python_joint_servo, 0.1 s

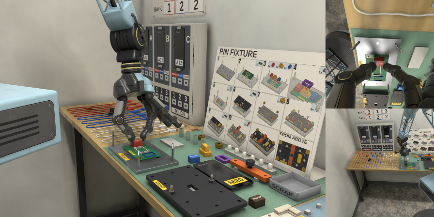R joints -21 40 -14 117 2 31 38, 599 53 58, -10 -16 -98, 87 -50 0, 15, tips 0 -20 176, 30 123 158, 0 18 178, -30 124 158. Torso joints 515. Base. Camera -135 -482 350, 83 50 -23, 52 -85 0
arm.servo_j([-0.373, 0.698, -0.247, 2.042, 0.029, 0.543, 0.671])
arm.gripper.move(0.015)
arm.move_thumb(0.000, -0.020, 0.176)
arm.move_index(0.030, 0.123, 0.158)
arm.move_middle(0.000, 0.018, 0.178)
arm.move_ring(-0.030, 0.124, 0.158)
torso.move(0.515)
base.move(0.000, 0.000, 0.000)

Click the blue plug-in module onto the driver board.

arm.servo_j([-0.376, 0.677, -0.251, 2.044, 0.026, 0.562, 0.671])
arm.move_thumb(0.000, -0.022, 0.176)
arm.move_index(0.030, 0.124, 0.157)
arm.move_middle(0.000, 0.017, 0.178)
arm.move_ring(-0.030, 0.125, 0.157)
